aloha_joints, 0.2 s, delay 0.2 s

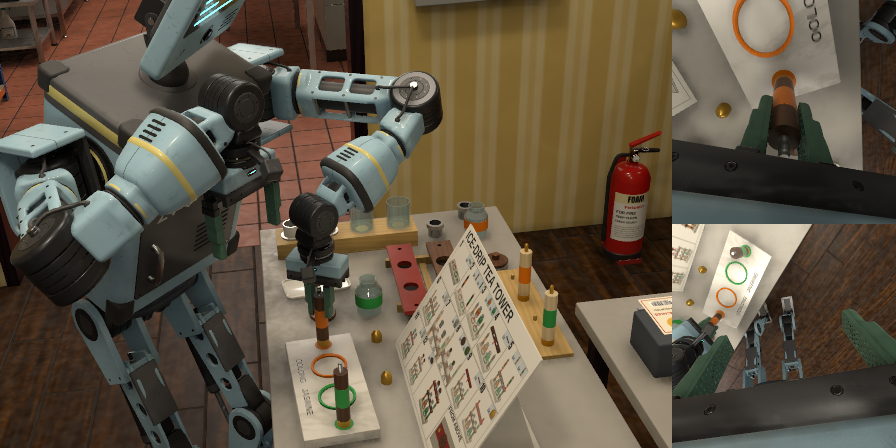R joints 117 37 -64 112 -73 115 -100, 399 -166 434, 0 0 -100, 0 -100 0, 110. L joints 112 25 -121 128 -108 66 -148, 307 96 110, 0 0 -100, -97 -26 0, 24. Torso joints 458. Base. Camera 1209 -953 1055, -55 68 -48, 79 60 -6
[1.962, 0.435, -2.109, 2.236, -1.879, 1.143, -2.591, 0.22, 2.039, 0.646, -1.114, 1.953, -1.265, 2.013, -1.746, 1.00, 0.458, 0.000, 0.000, 0.000]

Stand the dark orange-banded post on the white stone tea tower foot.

[1.962, 0.431, -2.114, 2.234, -1.882, 1.140, -2.647, 0.35, 2.040, 0.645, -1.113, 1.954, -1.265, 2.014, -1.745, 1.00, 0.458, 0.000, 0.000, 0.000]
